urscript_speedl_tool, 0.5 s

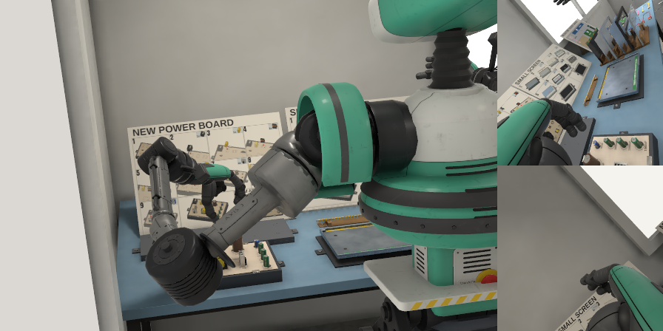R 405 299 1601, -90 5 43, 42 -11 90, 96, tips 15 -12 123, 21 106 124, 4 106 125, -13 107 122, -28 104 102. L -78 533 1357, 20 96 21, -70 29 -66, 55, tips 14 -12 124, 24 -81 125, 7 -82 125, -10 -40 66, -21 -39 59. Base. Camera 1505, -2 31 95, 100 6 0

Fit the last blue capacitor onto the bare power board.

speedl(in_tool([0.000, 0.000, 0.000, 0.00, 0.00, 0.00]), a=5) # right
rq_move(0) # right
set_thumb([0.000, 0.000, 0.000]) # right
set_index([0.000, 0.000, 0.000]) # right
set_middle([0.000, 0.000, 0.000]) # right
set_ring([0.000, 0.000, 0.000]) # right
set_little([0.000, 0.000, 0.000]) # right
speedl(in_tool([0.009, 0.031, -0.009, 0.06, -0.07, -0.28]), a=5) # left
rq_move(107) # left
set_thumb([0.000, 0.000, 0.000]) # left
set_index([0.000, 0.000, 0.000]) # left
set_middle([0.000, 0.000, 0.000]) # left
set_ring([0.000, 0.000, 0.000]) # left
set_little([0.000, 0.000, 0.000]) # left
set_base([0.000, 0.000, 0.000])
